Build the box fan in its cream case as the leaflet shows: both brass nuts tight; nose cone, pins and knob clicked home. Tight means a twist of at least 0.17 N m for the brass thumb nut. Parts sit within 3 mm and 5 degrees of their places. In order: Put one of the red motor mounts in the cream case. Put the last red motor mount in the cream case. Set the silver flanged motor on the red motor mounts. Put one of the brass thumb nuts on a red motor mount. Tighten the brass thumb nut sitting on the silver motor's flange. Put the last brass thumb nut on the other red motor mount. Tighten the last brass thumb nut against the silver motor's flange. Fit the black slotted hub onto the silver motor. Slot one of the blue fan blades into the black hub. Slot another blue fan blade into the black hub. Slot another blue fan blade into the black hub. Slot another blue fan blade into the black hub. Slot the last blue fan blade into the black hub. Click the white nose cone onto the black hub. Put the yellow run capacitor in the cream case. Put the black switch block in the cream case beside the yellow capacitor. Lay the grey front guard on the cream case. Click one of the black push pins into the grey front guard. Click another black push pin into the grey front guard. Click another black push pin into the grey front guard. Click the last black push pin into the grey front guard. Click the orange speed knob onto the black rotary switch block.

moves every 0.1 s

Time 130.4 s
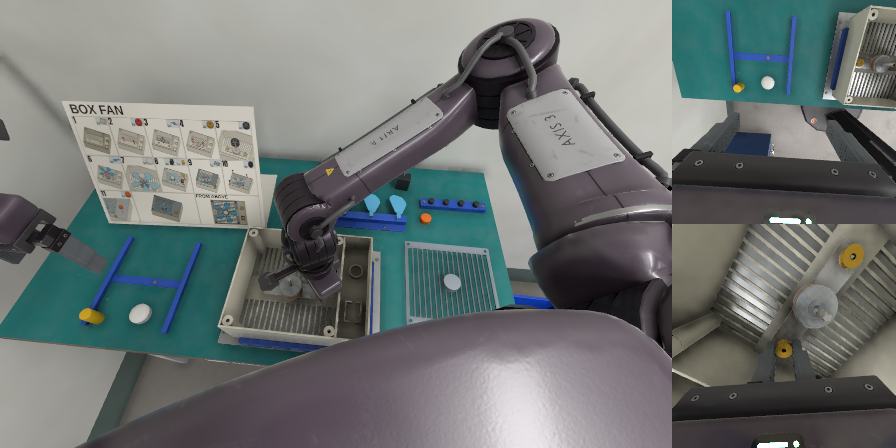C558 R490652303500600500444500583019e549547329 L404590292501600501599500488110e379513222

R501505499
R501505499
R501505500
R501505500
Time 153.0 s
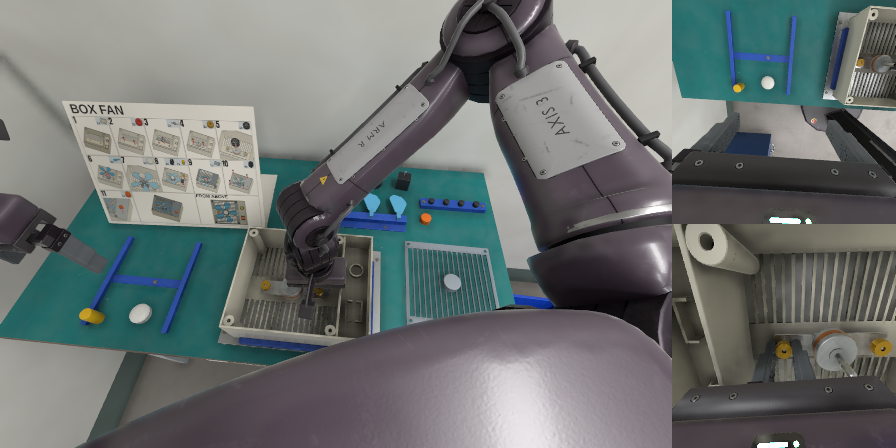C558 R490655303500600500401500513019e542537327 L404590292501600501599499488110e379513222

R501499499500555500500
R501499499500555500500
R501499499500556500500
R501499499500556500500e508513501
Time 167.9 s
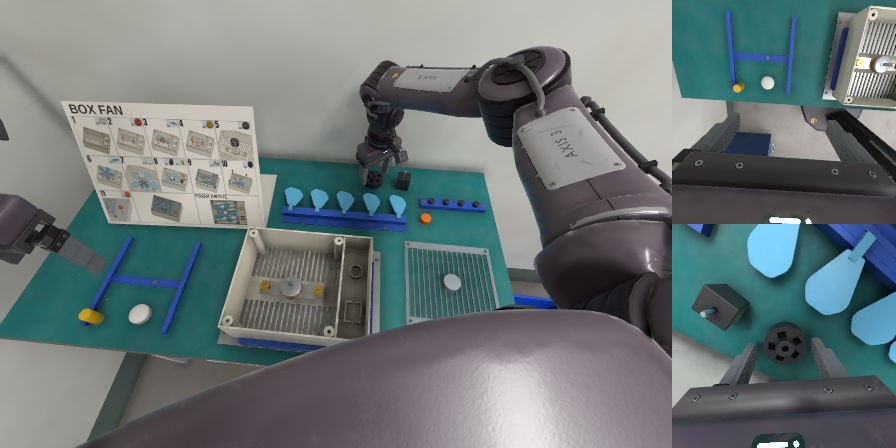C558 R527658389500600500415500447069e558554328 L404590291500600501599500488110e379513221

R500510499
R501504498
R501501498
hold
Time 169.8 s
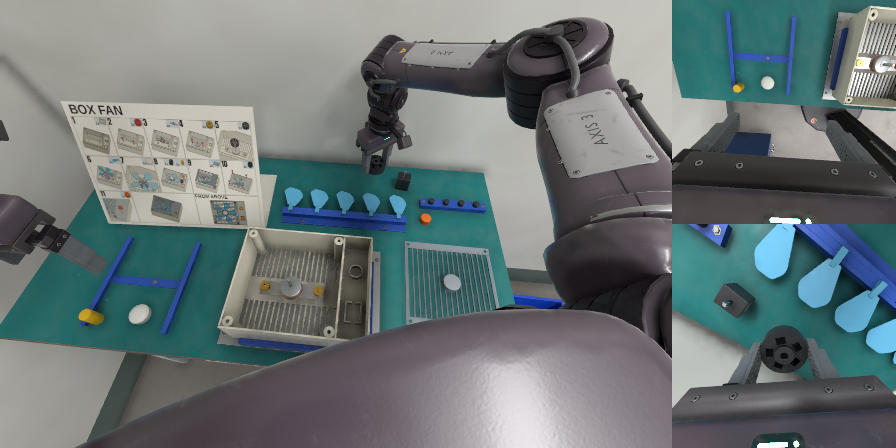C558 R526645388500600501415500447054e562546328 L404590291500600501599500488110e379513221

R489457477499495500500e511473496
R482468467499492499500
R476479461500490500500
R474491456500489500500
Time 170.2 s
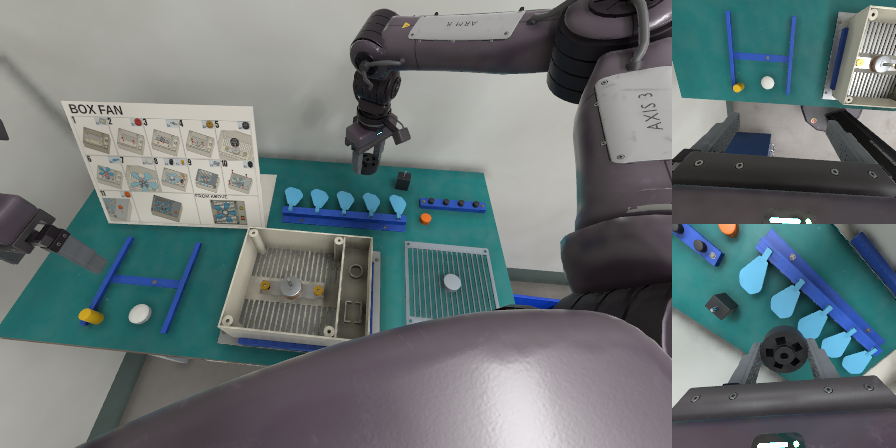C558 R517630373500600501423500436054e569536325 L404590291501600501599500488110e379513221

R473496455499488500500
R473499454499488500500
R473500455500489500500e494496501
R473500454500489500500e489496502
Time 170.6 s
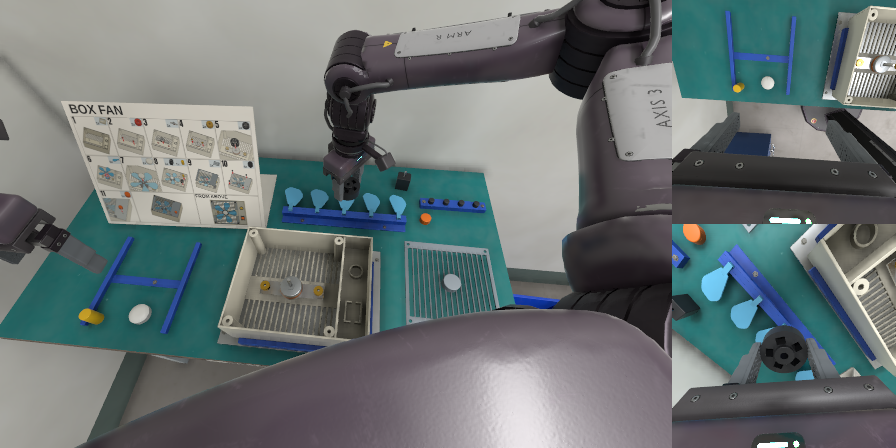C558 R505630353500600501436501423054e569535325 L404590291500600501599500488110e379513222

R473499454499488500500e486498503
R473499455499488500500e483499503
R473500455499488500500e480501504
R473500455500488501500e477500503
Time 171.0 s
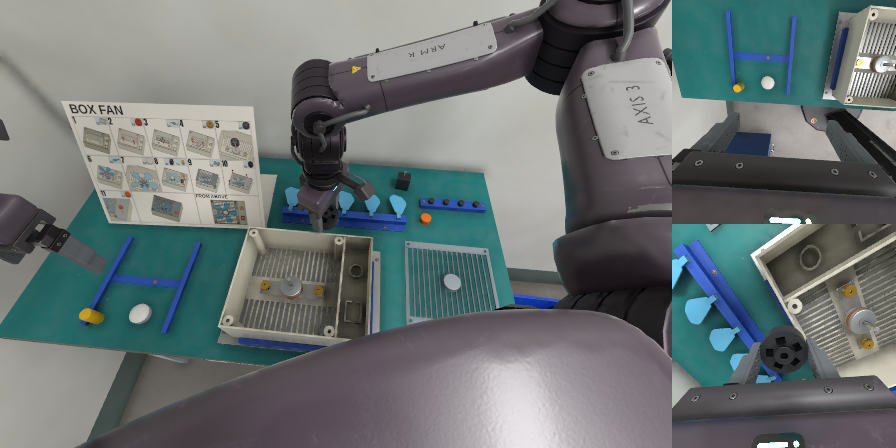C558 R492630333500600500452500412054e562534327 L404590292501600501599500488110e379513222

R473499455500489501500
R474499455500489500500
R474500455500488500500
R475504458500489500500
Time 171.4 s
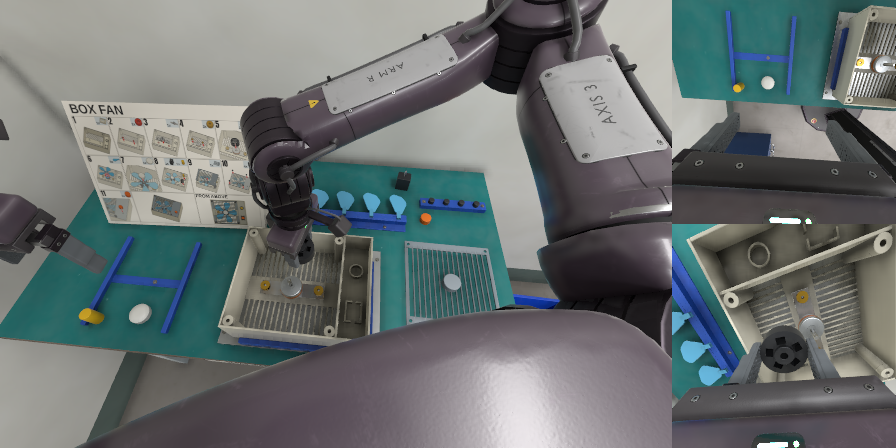C558 R480630314500600501468501405054e549534327 L404590292500600501599500488110e379513222

R479509463499491500500
R487514475499494501500
R495516490500497501500e487507499
R500512497
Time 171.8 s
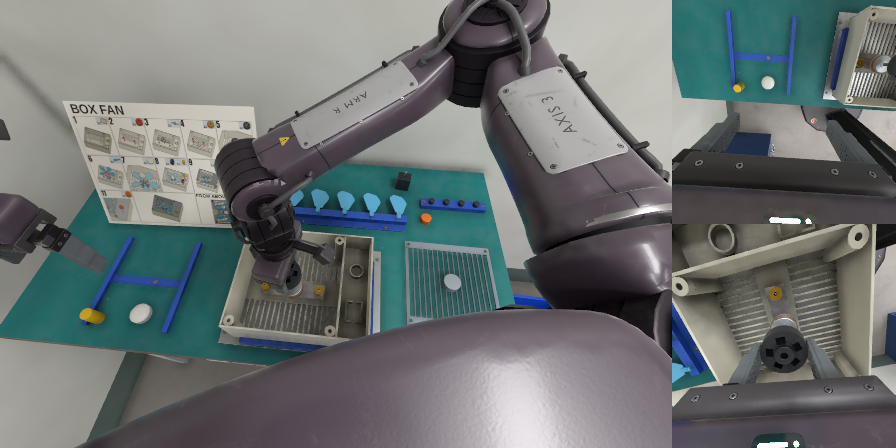C558 R475637305500600500475500403054e539538327 L404591292501600501599500488110e379513222

R501507499
hold
hold
hold
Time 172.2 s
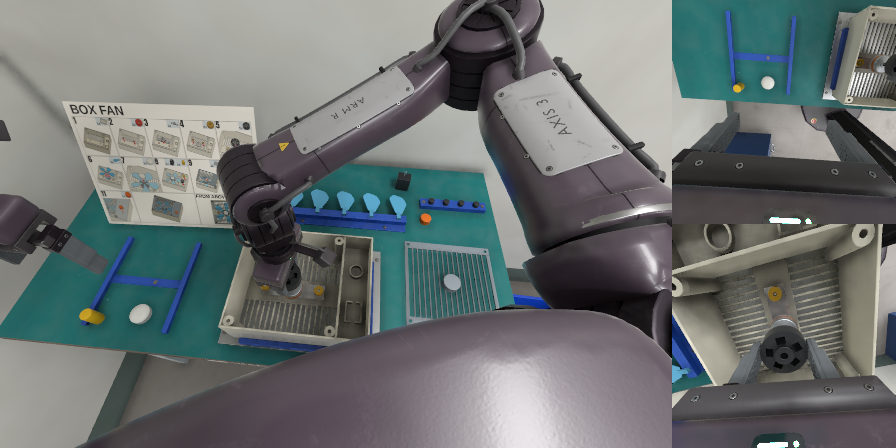C558 R475638305500600500475500403054e538539327 L404591292501600501599500488110e379513222

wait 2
R502500499
R502501499
R501503499
R501505500
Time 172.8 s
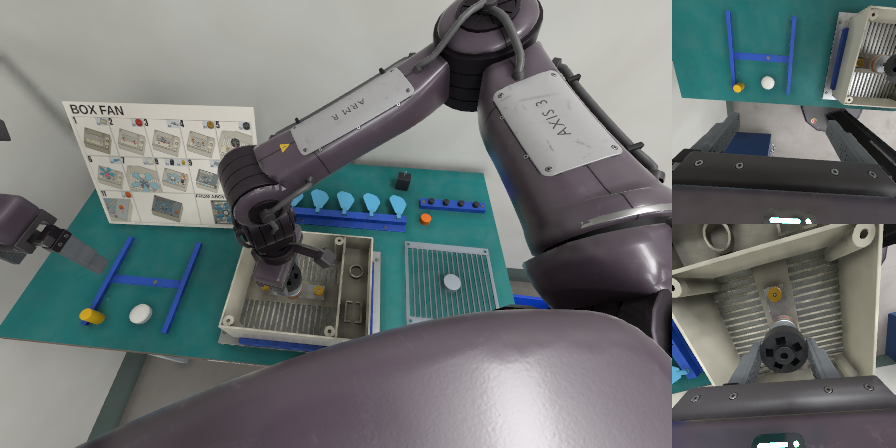C558 R475639305500600500475500403054e538539327 L404591292501600501599500488110e379513222

R501505500
R501505499
R501505499
R501505499
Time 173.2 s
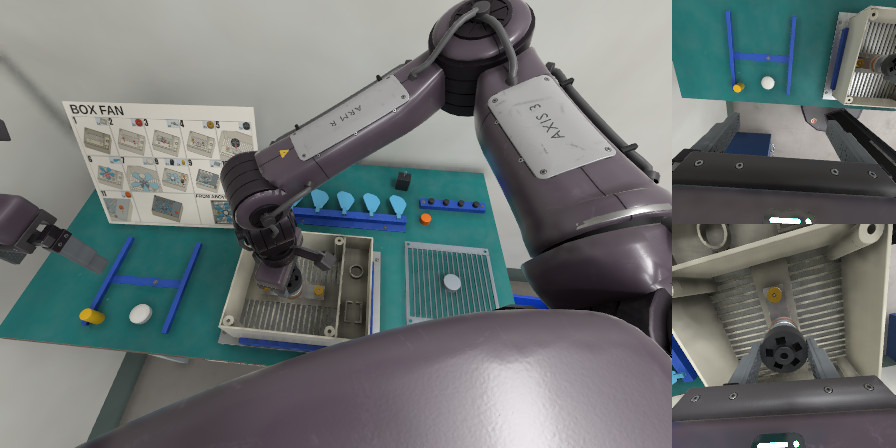C558 R475642305500600500475500403054e538541327 L404591292501600501599500488110e379513222

R501505499
R501505499
R501505499
R501504499
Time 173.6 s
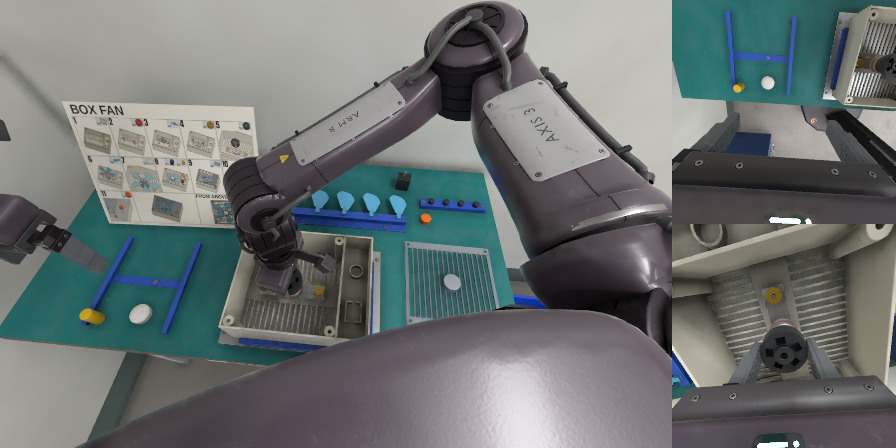C558 R475644305500600500475500403054e537542327 L404591292501600501599500488110e379513222

R501504499
R501505499
R501505499
R501505499
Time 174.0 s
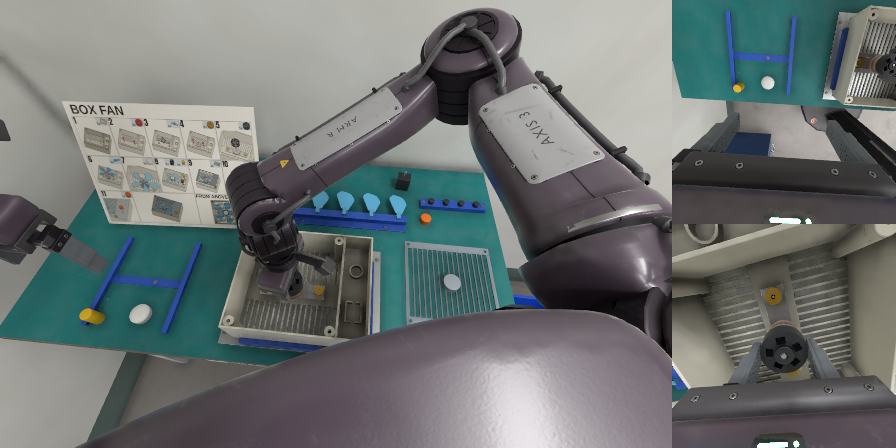C558 R475647305500600500475500403054e537544327 L404591292501600501599500488110e379513222

R501505499
R501504499
R501502499
hold
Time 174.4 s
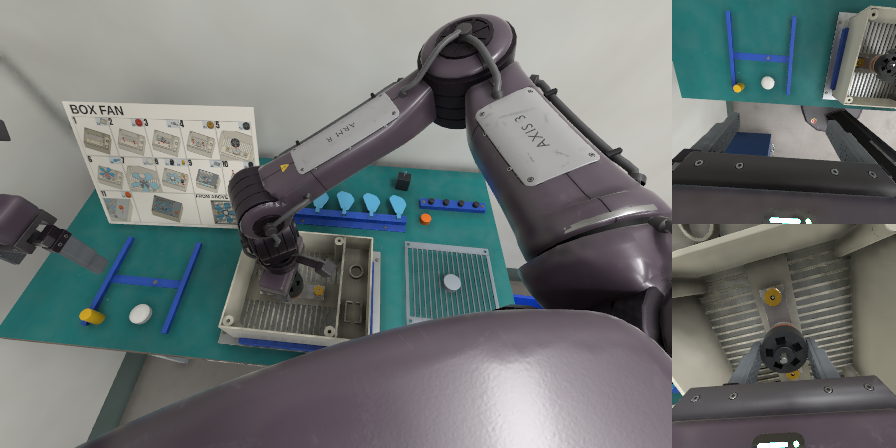C558 R475649305500600500475500403054e536545327 L404591292501600501599500488110e379513222

hold
R501499499500500500511
hold
hold
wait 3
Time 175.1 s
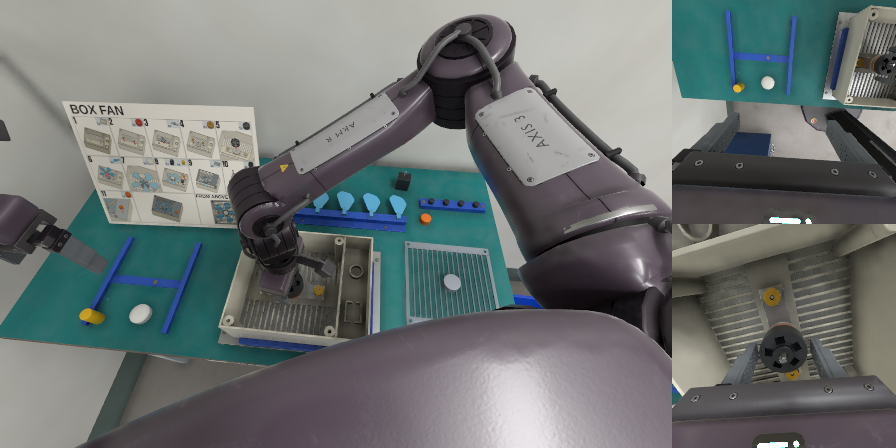C558 R475649305500600500475500403065e536545327 L404591292501600501599500488110e379513222

hold
R502491500
R502477500500500500496
R501465506500494499500e504475498
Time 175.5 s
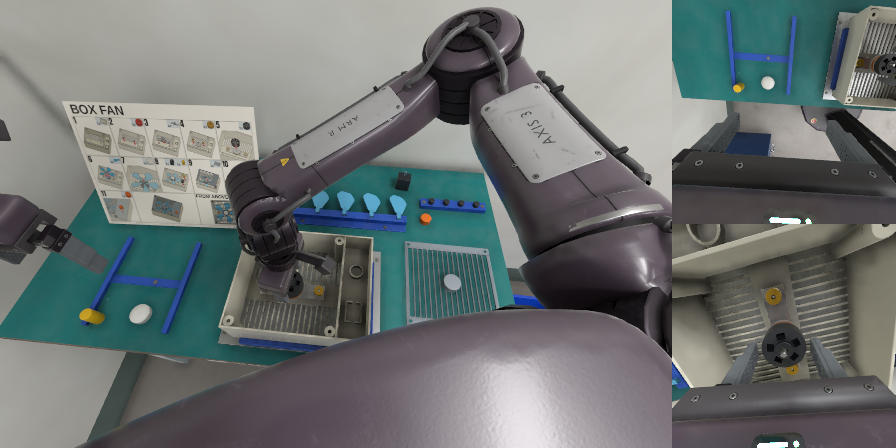C558 R475646305500600500475500403065e538542327 L404591292501600501599500488110e379513222

R502459515500486497487
R502468528500475493500e492463491
R503485540500464490482e479467487
R503495548501458489500e475477487
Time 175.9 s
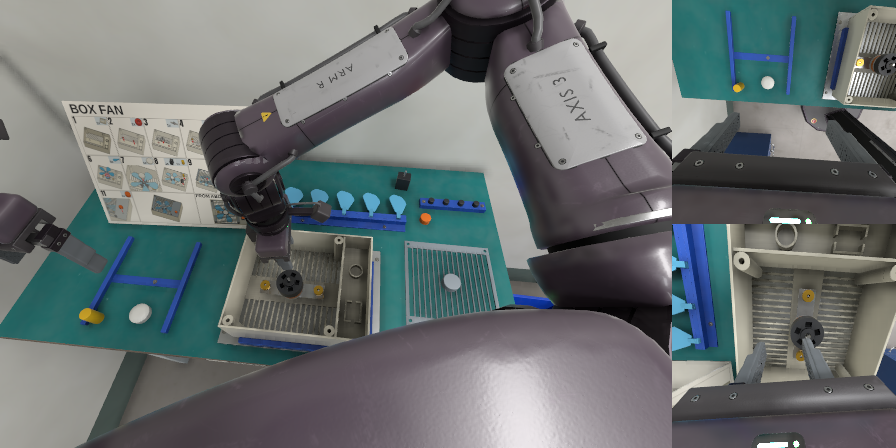C558 R475631317509600502513500401043e534527324 L404590292500600501599500488110e379513222

R502499550503457490492e474485487
R502499550506457491500e476488487
R502498550507457492491e481490489
R501498551509456493500e491498496
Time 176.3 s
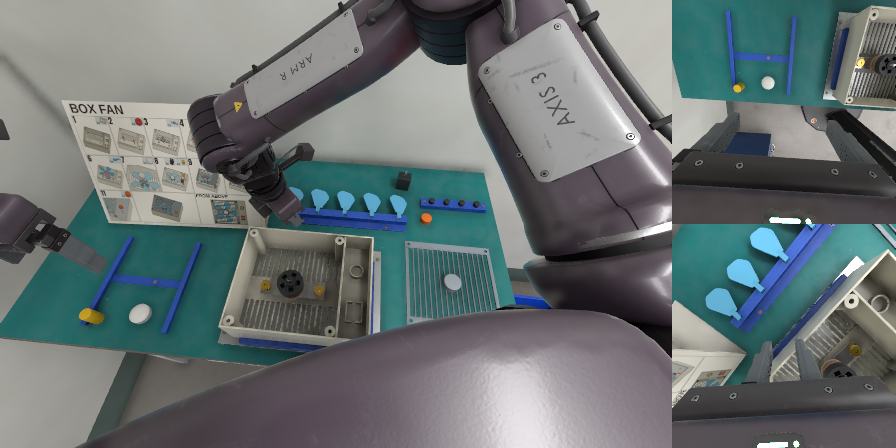C558 R476630339518597518571500429026e525521318 L405590292501600501599500488110e379513222

R500499551510456495494e501503502
R499509546509461496500e509514509
R498520540509466498500e514526515
R499533525506478499500e514537516
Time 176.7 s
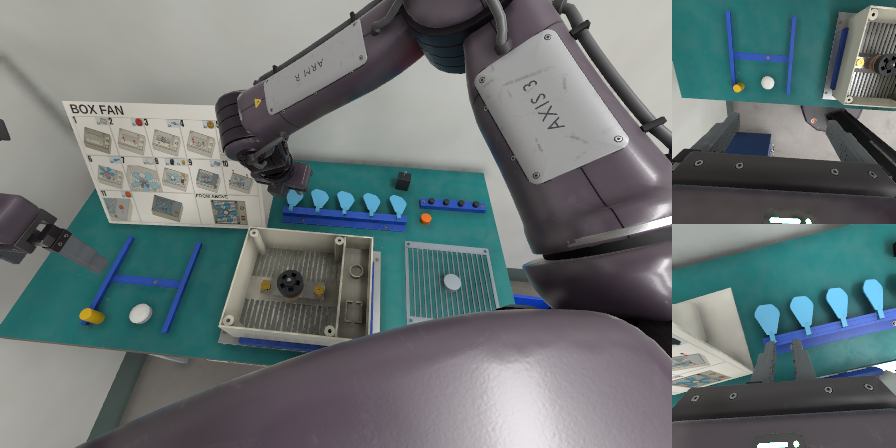C558 R475633358509593537597500476020e529526322 L405590292501600501599500488110e379513222

R500540509503491500500e510547514
R496533500e503542508
R489518498e495531502
R488507498e491518499
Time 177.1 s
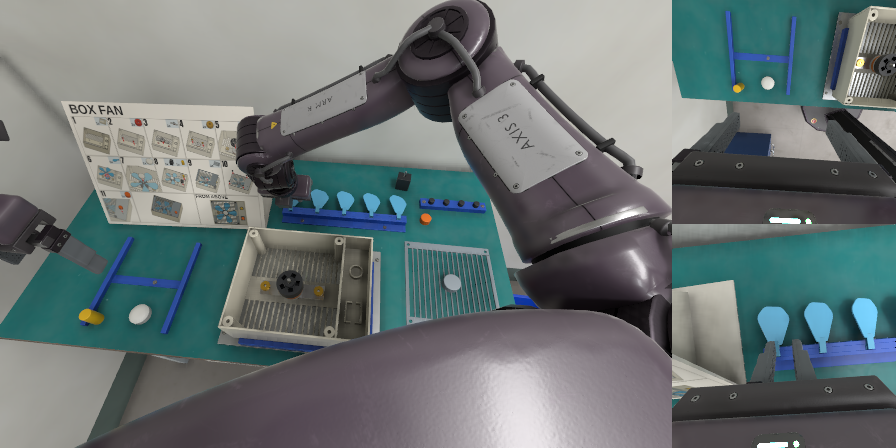C558 R472647363505591541599500490020e530542325 L404590291501600501599500488110e379513221

R493502498
R498500499
R500500499
hold
